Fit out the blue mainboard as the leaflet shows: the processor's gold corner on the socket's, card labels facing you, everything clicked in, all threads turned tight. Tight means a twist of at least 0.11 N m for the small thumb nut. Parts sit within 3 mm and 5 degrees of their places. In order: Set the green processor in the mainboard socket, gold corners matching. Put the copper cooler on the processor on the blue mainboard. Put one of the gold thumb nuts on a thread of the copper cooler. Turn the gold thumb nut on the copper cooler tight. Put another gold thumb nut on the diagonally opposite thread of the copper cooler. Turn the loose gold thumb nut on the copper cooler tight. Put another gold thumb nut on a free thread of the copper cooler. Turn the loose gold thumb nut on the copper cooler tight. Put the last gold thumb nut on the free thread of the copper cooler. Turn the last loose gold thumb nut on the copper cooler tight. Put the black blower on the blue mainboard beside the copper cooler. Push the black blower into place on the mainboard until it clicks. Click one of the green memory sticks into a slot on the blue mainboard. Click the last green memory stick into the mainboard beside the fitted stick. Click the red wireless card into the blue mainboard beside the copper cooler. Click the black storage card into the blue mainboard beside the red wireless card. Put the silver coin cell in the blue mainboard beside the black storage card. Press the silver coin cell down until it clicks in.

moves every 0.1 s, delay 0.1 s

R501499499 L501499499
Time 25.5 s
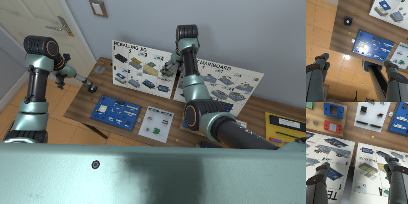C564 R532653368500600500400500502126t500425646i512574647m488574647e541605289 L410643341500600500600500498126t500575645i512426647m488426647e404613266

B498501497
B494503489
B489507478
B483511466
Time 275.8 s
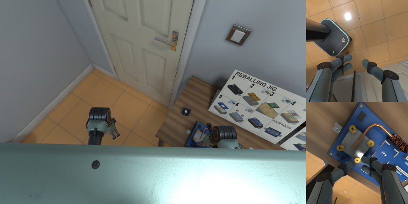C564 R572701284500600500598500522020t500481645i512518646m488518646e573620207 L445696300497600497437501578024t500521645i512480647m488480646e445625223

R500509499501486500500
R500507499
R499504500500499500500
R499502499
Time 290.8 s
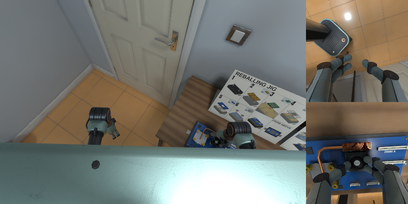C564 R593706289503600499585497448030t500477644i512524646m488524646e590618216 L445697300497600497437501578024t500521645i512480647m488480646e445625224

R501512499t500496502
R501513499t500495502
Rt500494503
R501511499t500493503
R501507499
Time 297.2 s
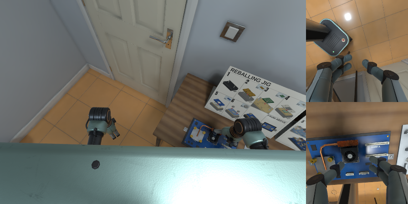C564 R595695288501600499585499448059t500461646i512537647m488537647e600613210 L446697298498600496437502578024t500521645i512480647m488480646e447625219

B458480457
B468484466
B485492482
hold
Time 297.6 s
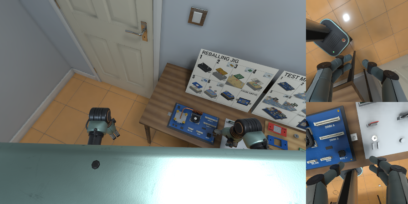C563 R593695292499600501585501448059t500461646i512537647m488537647e596614218 L444696301497600498437500578024t500521645i512480647m488480646e442625227

hold
hold
hold
hold
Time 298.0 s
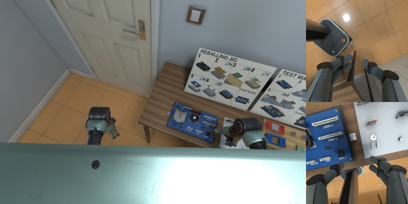C564 R594695289500600499585499448059t500461646i512537647m488537647e599613212 L445697299498600496437501578024t500521645i512480647m488480646e446625221

hold
hold
hold
hold
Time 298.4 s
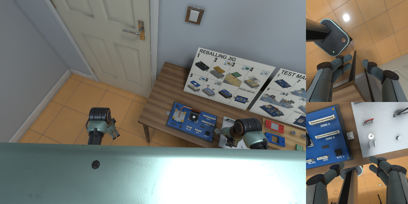C564 R594695290500600500585500448059t500461646i512537647m488537647e598613215 L444696300497600497437501578024t500521645i512480647m488480646e444625224

R502499504500495500500t500502500i500498500m500498500
R507499506500488500500t500510500i500490500m500490500
R514499512500478500500t500512500i500488500m500488500
R520499519500468500500t500512500i500488500m500488500
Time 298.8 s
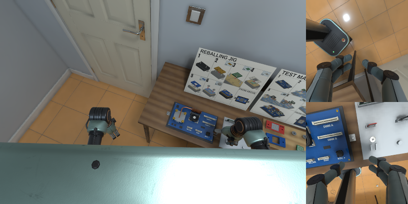C564 R596695291500600500589500455053t500464646i512535647m488535647e599613215 L445697300497600497437501578024t500521645i512480647m488480646e445625223

R526499526500459500500t500513500i500488500m500488500
R528500530500454500500t500502500i500499500m500498500
R529499530500452500500t500507498i500494499m500494499
R528499529501452500500t500505500i500495500m500495500
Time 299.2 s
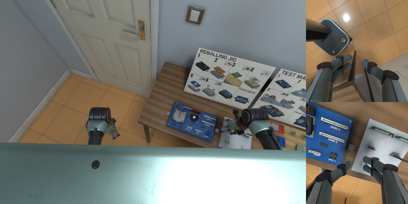C564 R606695302500600500600500510026t500478646i512522647m488521647e603614226 L445696300497600497437501578024t500521645i512480647m488480646e445625223

R527501527501453500500t500507498i500495499m500495499
R526504526501454499500t500501500i500499500m500498500
R521507522500459499500t500502499i500498499m500497499
R517509517500465499500t500507498i500493498m500493498
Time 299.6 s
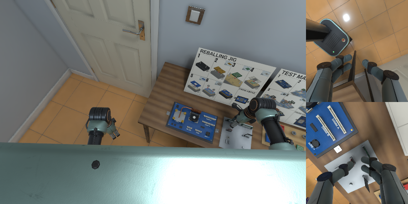C564 R618697314500600500570500571017t500484644i512517646m488517646e604614240 L445696300497600497437501578024t500521645i512480647m488480646e445625223

R511508511500475500500t500499500i500500501m500499500
R506506505501485500500t500504499i500496499m500496499
R502502501t500496502i500502501m500503501
R500499500500498499500
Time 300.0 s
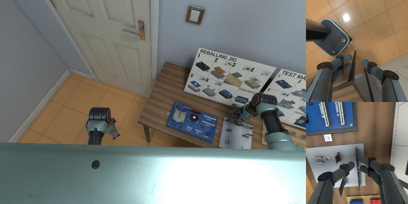C564 R623700320499600500538500593011t500486644i512515646m488514645e603614248 L445696299497600497437501578024t500521645i512480647m488480646e445625223

hold
R499499499
hold
hold
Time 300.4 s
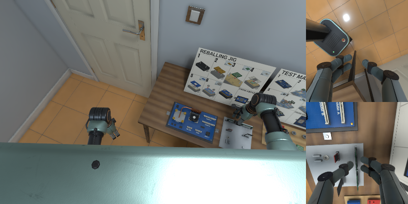C564 R624701320500600500536500593015t500483645i512516646m488516646e602614249 L445696300497600497437501578024t500521645i512480647m488480646e445625223

hold
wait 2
R499498498
hold
hold
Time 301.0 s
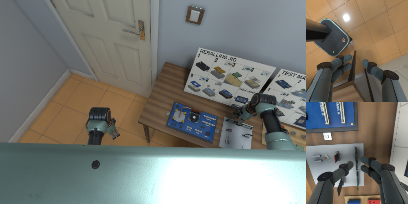C564 R623700320500600500536500593016t500483645i512516646m488516646e602614248 L445696300497600497437501578024t500521645i512480647m488480646e445625223

hold
R500504498
R500509497
R500513498501500500500
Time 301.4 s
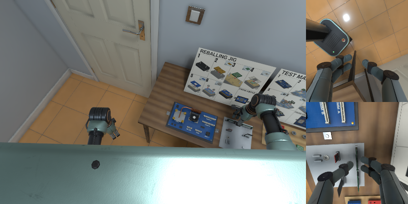C564 R624702319500600500536500593016t500483645i512516646m488516646e602615248 L445696300497600497437501578024t500521645i512480647m488480646e445625223

R499514499
R499511499
R499506499
hold
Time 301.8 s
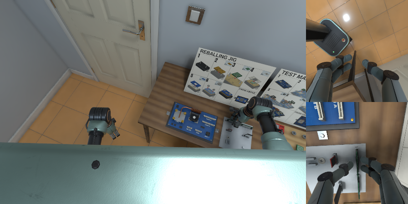C564 R624707319500600500536500593016t500483645i512516646m488516646e600615250 L445696300497600497437501578024t500521645i512480647m488480646e445625223

hold
R500499499t500504500i500497500m500497500
Rt500505500i500496500m500496500
Rt500505500i500496500
Rt500505500i500496500m500496500
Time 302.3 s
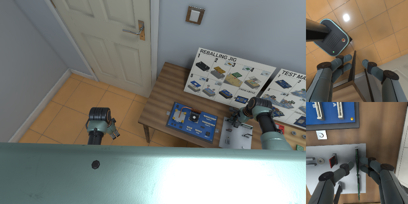C564 R624708319500600500536500593011t500486645i512514646m488514646e600616251 L445696300497600497437501578024t500521645i512480647m488480646e445625223

Rt500505500i500496500m500496500
Rt500505500i500496500m500496500
Rt500505500i500496500m500496500
Rt500501500i500499500m500501500
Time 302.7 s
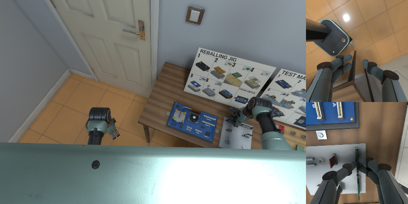C564 R624708319500600500536500593002t500491646i512510647m488510646e600616251 L445696300497600497437501578024t500521645i512480647m488480646e445625223

Rt500506497i500495498m500496498
Rt500512494i500491496m500491496
Rt500516491i500488494m500488495
R499497499t500515492
